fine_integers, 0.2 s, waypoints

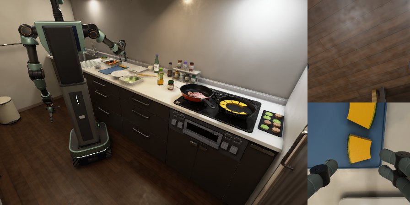R 492 -576 937, 0 1 -100, 52 -86 -1, 52, tips 0 -36 145, 12 34 146, -12 34 146. L 140 315 504, 10 9 -99, -99 4 -9, 126, tips 0 75 145, 12 -74 147, -12 -74 147. Base. Camera -1494 -176 1487, 79 -34 -51, -38 -92 2
49197,-57561,93697,-30214,-8385,-25,5239,0,-3569,14511,1152,3404,14630,-1152,3357,14623,13950,31549,50397,-20917,21585,11,12610,0,7512,14546,1152,-7407,14654,-1151,-7407,14654,0,0,0

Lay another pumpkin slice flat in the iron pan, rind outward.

49113,-57541,93073,-30429,-7878,94,5264,0,-3599,14515,1151,3416,14635,-1151,3392,14628,13961,31549,50393,-20925,21593,-2,12610,0,7512,14546,1152,-7407,14654,-1151,-7407,14654,-19,-13,0
